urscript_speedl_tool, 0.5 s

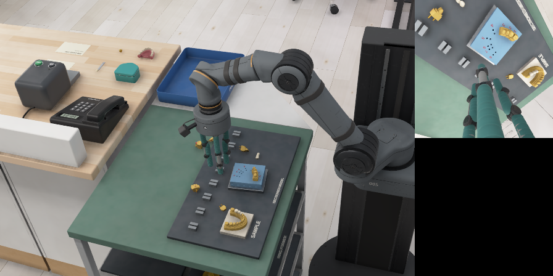R -72 1162 1193, 3 100 -8, 92 -6 -38, 40. Base. Camera 1255, -6 66 75, 100 9 0

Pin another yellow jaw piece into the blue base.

speedl(in_tool([-0.066, -0.122, 0.036, -0.09, -0.03, 1.54]), a=5)
rq_move(175)
set_base([0.000, 0.000, 0.000])
